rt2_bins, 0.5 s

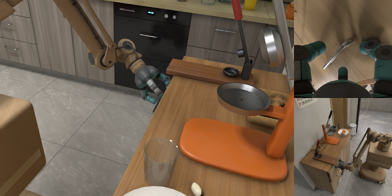R 463 -504 155, -26 -79 -55, 0 -57 82, 69, tips 0 -46 119, 38 22 119, -39 23 119. Camera -328 -679 666, 80 23 -55, 31 -95 6

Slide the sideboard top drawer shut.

0 128 116 128 128 128 128 112 128 128 128 128 128 128 128 128 128
